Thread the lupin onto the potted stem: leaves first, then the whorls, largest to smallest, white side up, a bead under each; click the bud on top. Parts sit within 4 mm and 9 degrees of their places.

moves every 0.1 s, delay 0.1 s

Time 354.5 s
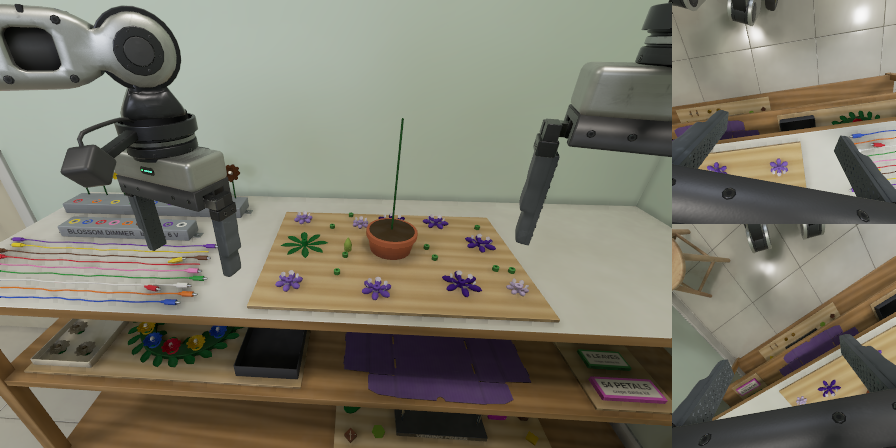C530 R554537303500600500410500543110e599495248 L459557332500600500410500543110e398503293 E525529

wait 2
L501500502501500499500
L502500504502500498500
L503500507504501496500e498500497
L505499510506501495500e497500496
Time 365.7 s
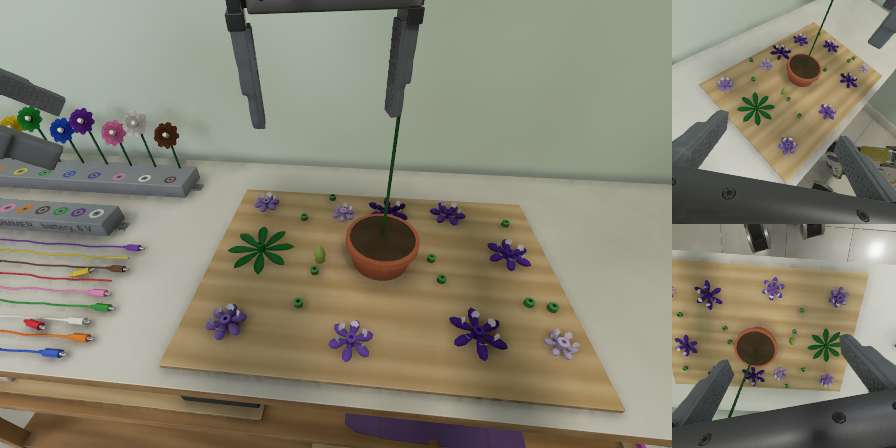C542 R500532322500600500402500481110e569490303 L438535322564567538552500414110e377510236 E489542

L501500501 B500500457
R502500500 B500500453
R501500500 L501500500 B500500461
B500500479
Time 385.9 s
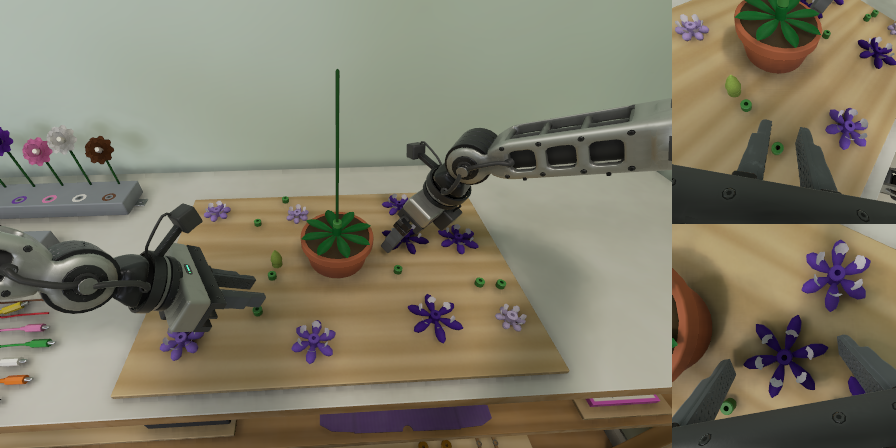C542 R535609365473592529573500568106e597526306 L472601325562567541555500416026e398511275 E489542

R500490499512500511500e522511483
R500490500512500511500e522514482
R500490501511500511500e519510483
R498491501510500510500
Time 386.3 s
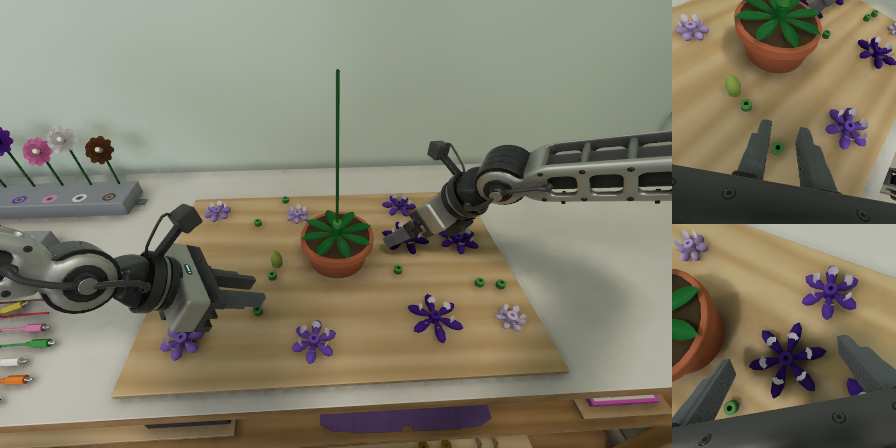C542 R535605365459580544573500568106e607530298 L472601325562567541555500416026e398511275 E489542

R497494501508500508500
R498495502506500505500
R498495503504500503500
R498497502
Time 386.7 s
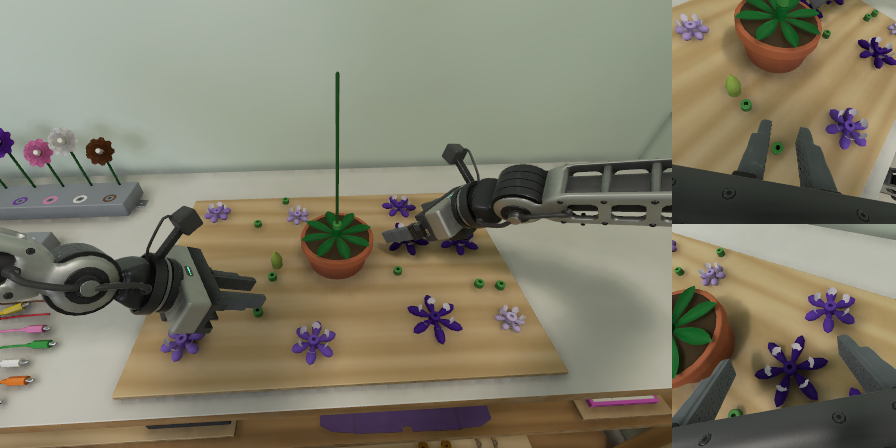C542 R535602366450568553573500568106e611534294 L472601325562567541555500416026e398511275 E489542

hold
hold
hold
R500512500500500500497
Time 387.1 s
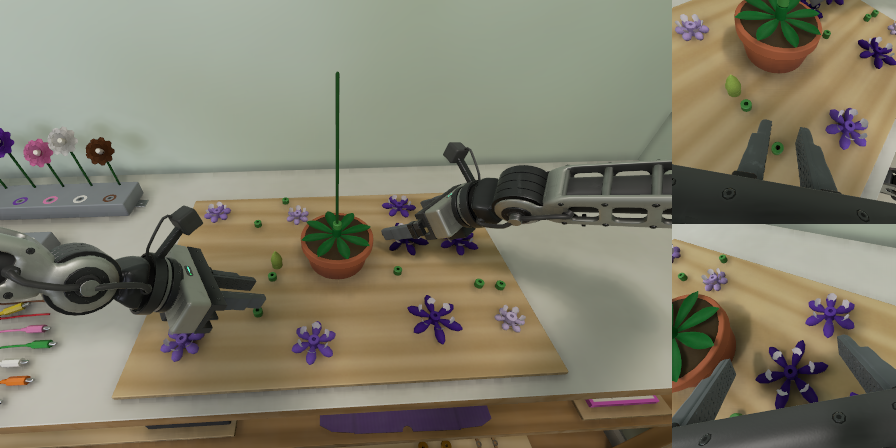C542 R534601366450567554573500568106e611534294 L472601325562567541555500416026e398511275 E489542

R501523500500500500496
R501525500500500500497
R500519500
R500512500500500500497
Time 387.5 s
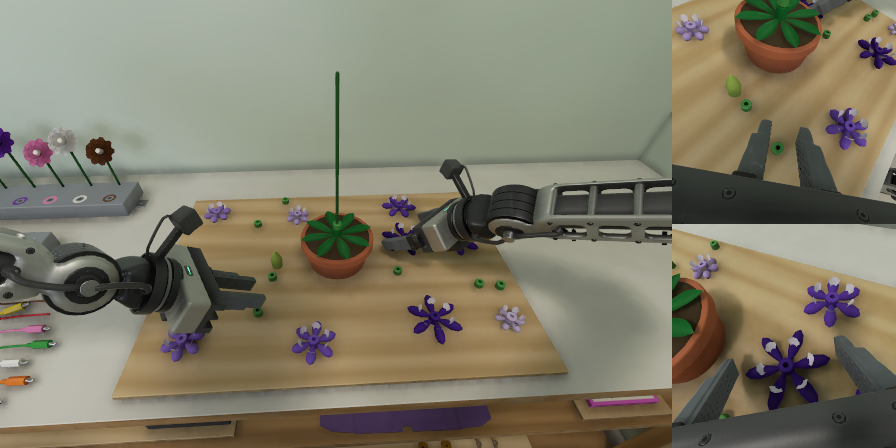C542 R534610366450567554573500568099e610538295 L472601325562567541555500416026e398511275 E489542

R500505500
R500501500500500500497
hold
R500500500500500500497
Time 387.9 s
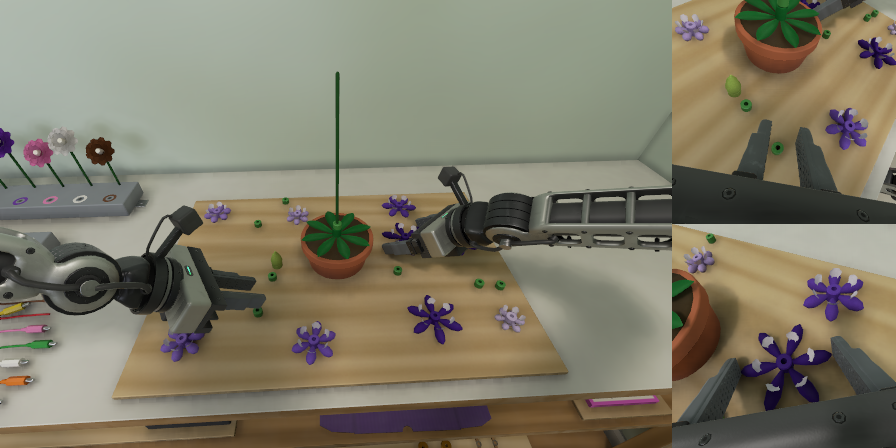C542 R534612366449567554573500568093e610540295 L472601325562567541555500416026e398511275 E489542

hold
R500498500
R497487499500499500497
R494474499500497500500e501479502
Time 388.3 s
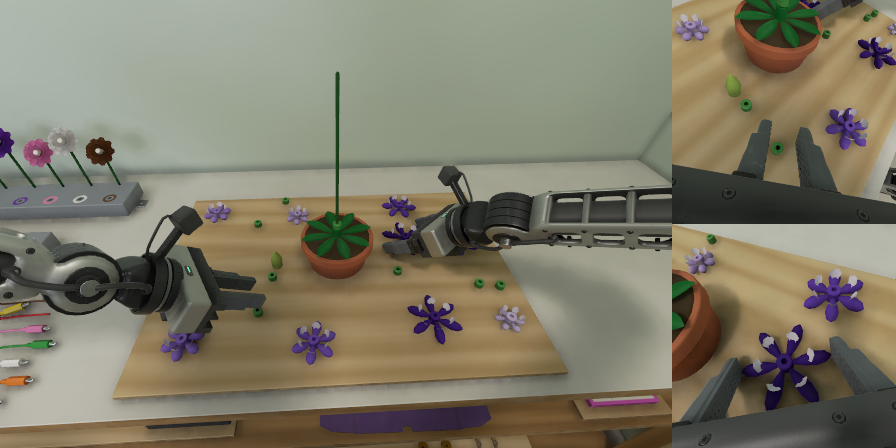C542 R534611366449567554573500568090e610540295 L472601325562567541555500416026e398511275 E489542

R492460498500496500500
R490451495500496500500
R489448492500496500497
R490449491500496500496
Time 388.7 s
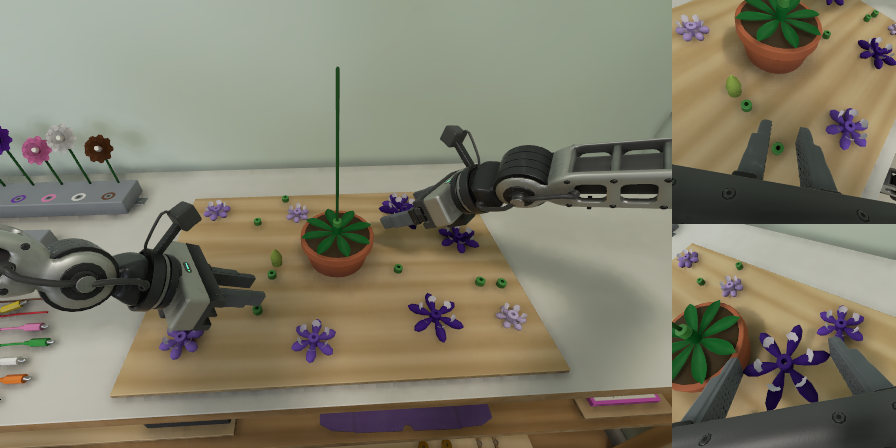C542 R530592365446567552569500572088e611529294 L472600325562567541555500416026e398510274 E489542

R489449490500496500509e505482492
R489449489500495500497e503481493
R489449489499495500509
R490449489499496500500
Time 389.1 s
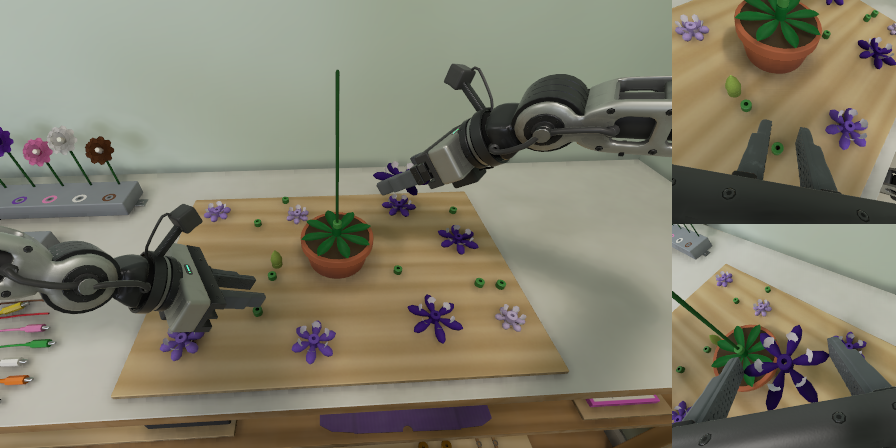C542 R526570360443567548564500577087e613522290 L472601325562567541555500416026e398511275 E489542

R490449490500496500500
R491449491500495500500
R492448494500495500500
R493448497500496500500e493481501
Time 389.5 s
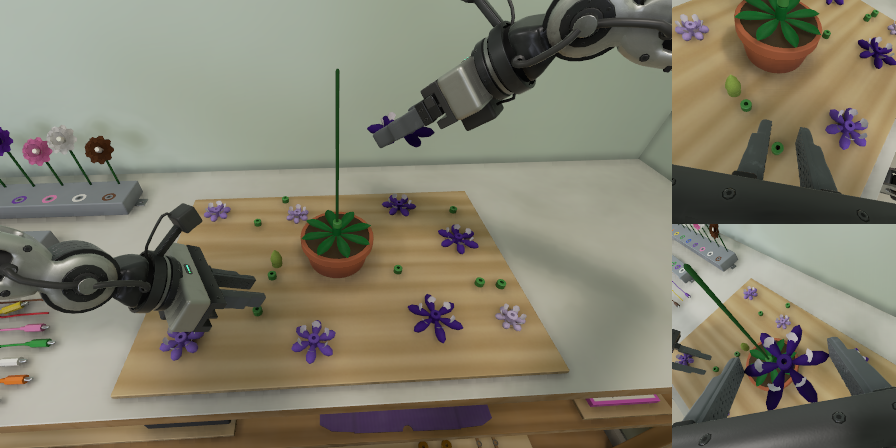C542 R521545356440567543558500581087e612514289 L472601325562567541555500416026e398511275 E489542

R490450502500496500500e488479505
R485455506500496500500e483480510
R476473505500497501500
R469490503500498501500
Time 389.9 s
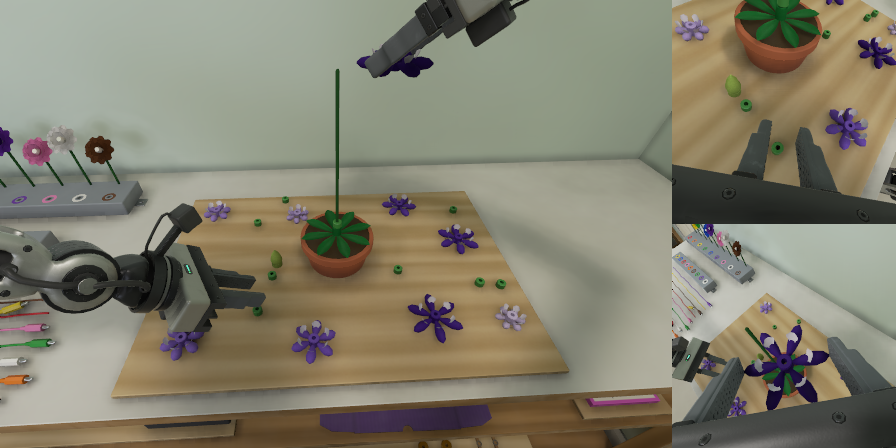C542 R516527357438567540554500584087e608508291 L472601325562567541555500416026e398511275 E489542

R472500501
R480501500501500500500
R491501500
hold
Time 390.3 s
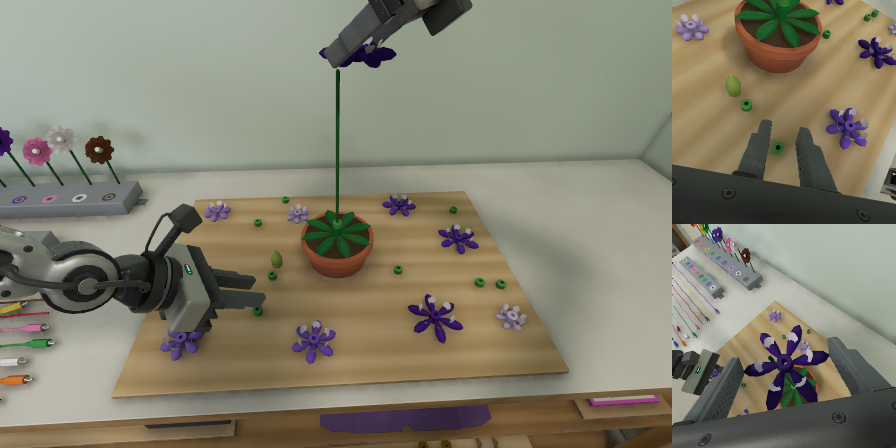C542 R506527357437567539553500585087e600504296 L472601325562567541555500416026e398511275 E489542

R500501500
hold
R499500499 L500502500
R490501497 L500512500
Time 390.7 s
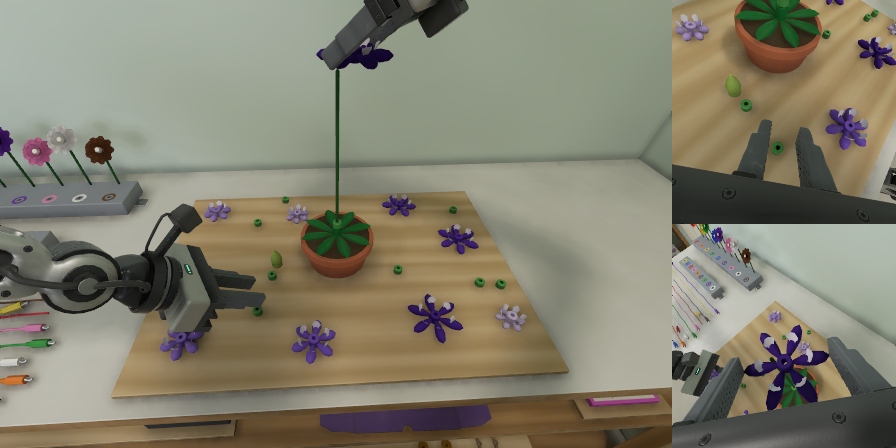C542 R506527357437567539553500585087e600504297 L472601325562567541555500416026e398511275 E489542

R482502494 L500521500
R486504495 L499523500
R495506498 L500519500
R500508500 L501512500
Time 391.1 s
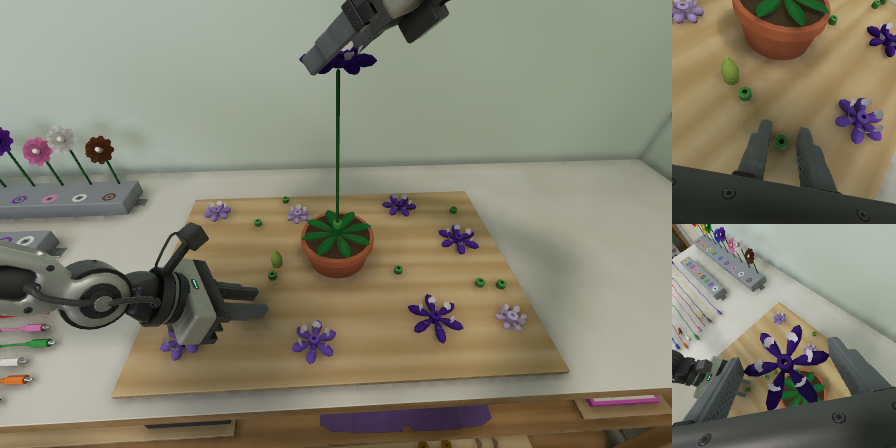C542 R501528355437567540553500585087e597502298 L472609325562567541555500416026e399516277 E489542

R501511500 L500505500500500500485
R501516500 L499502500
R500523500e502505501
R500534500e502507502
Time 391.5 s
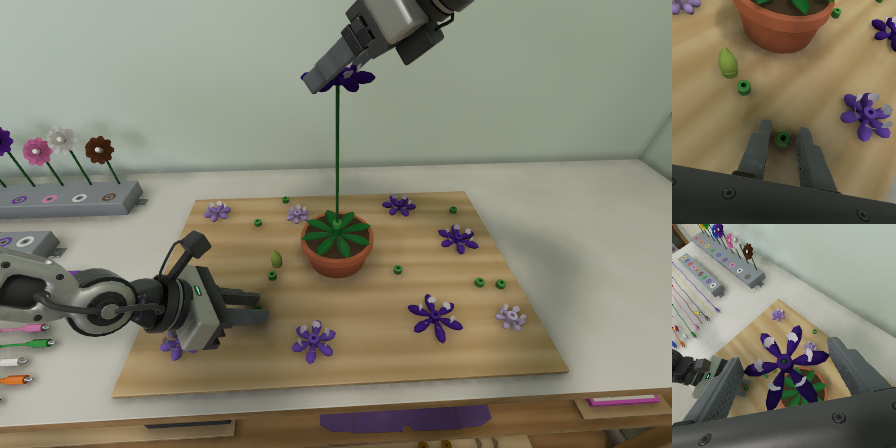C542 R501534355437567539553500585087e598504299 L472611325562567541555500416026e399519278 E489542

R500544500e503513504
R500550500e502515505
R500550500e500515506 L500498500
R500549500e499515507 L501485500
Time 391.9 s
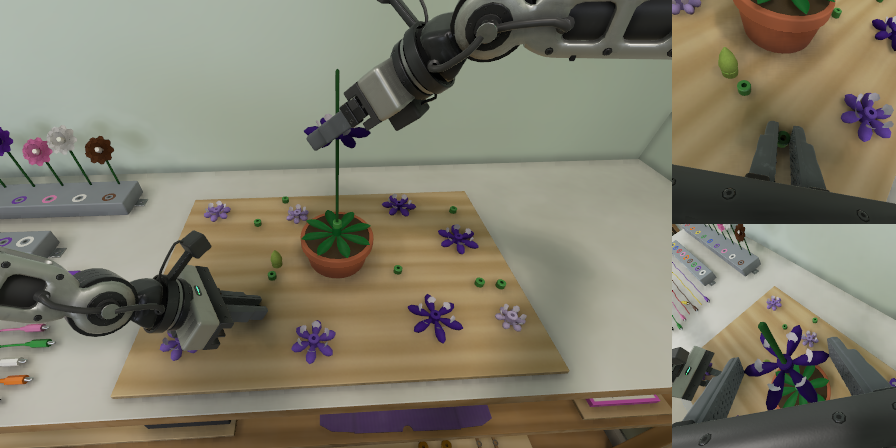C542 R501553355437567539553500585087e599509300 L472611325562567541555500416013e399519278 E489542

R501549500e497516508 L501471501
R500550500e497518508 L504459504
R500549500e494519509 L507451509
R500544500 L510447512
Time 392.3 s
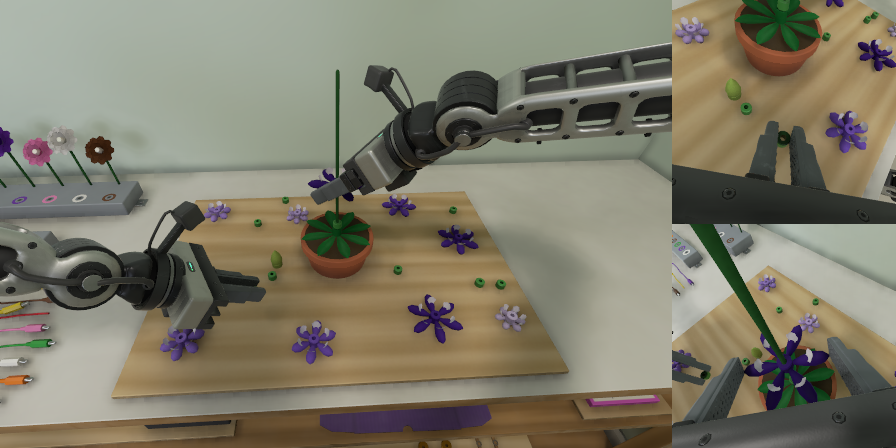C542 R501575355437567539553500585087e598516303 L473597327562567541555500416013e398511275 E489542

R500537500 L512448513
R501524500 L512452514
R501512500500500500513 L511458513
R500504500 L509466510
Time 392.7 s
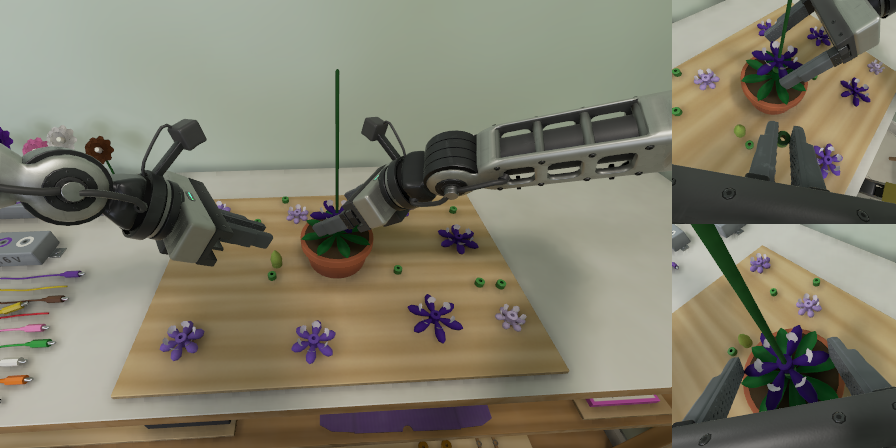C542 R501589355437567539553500585087e596524306 L478576332562567541555500416013e399500270 E489542

L507475508
L504487505
hold
R500500500 L500500500
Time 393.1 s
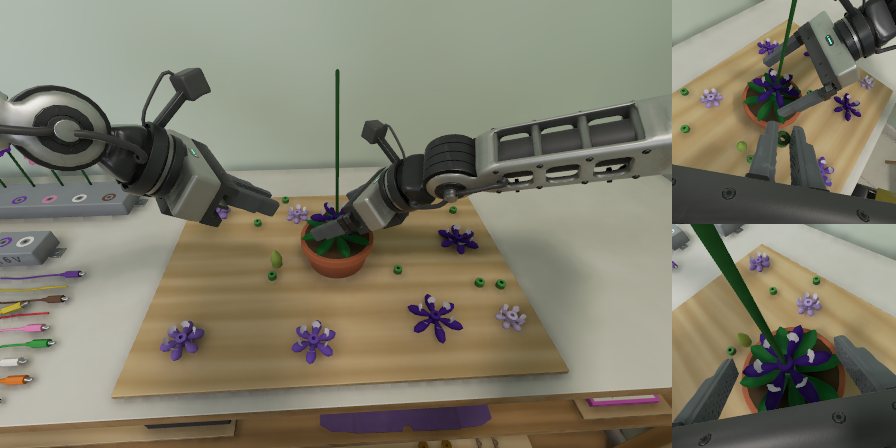C542 R501589355437567539553500585100e596525306 L480567335562567541555500416013e400497268 E489542

hold
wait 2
R510498493500499500500 L501488501
R521496486500498500500 L503474503
R527497481500493500500 L507465507e505489496
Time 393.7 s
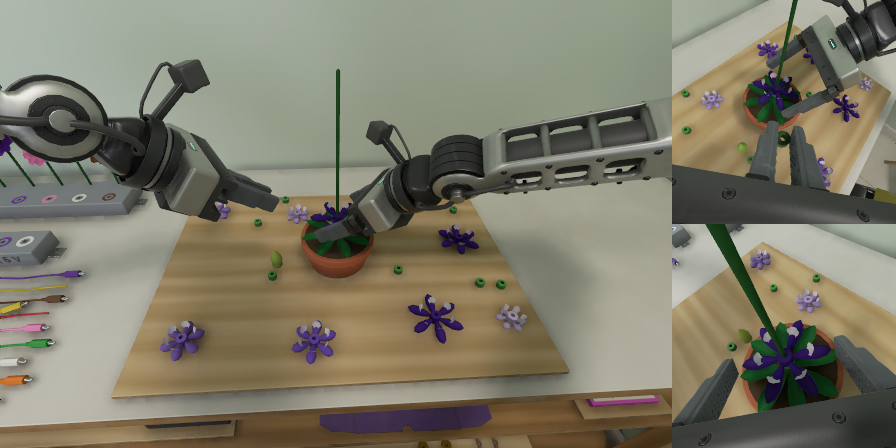C542 R504589353437567539552500585100e598525305 L481563335562567541555500416013e400497268 E489542

R526501480500489500500 L509464511e509488499
R526503478500487500500e527511476 L511462513
R528506473500484500500e533527469 L513457515
R531509470500482500500 L515454516
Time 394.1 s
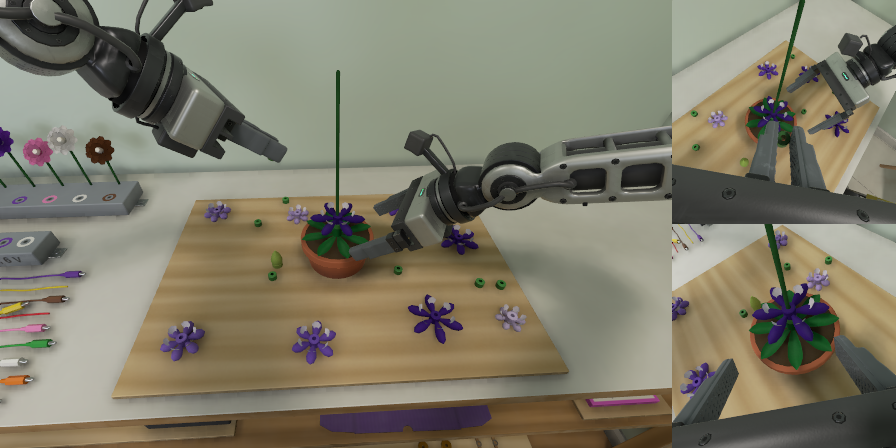C542 R515589344431567528538500593100e609525296 L485547340562567541555500416013e402492267 E489542

R531509469500481500500 L516454517
R530509469500481500500 L518461518
R531509469500482500500 L522474519
R529510472500483500500 L523487518
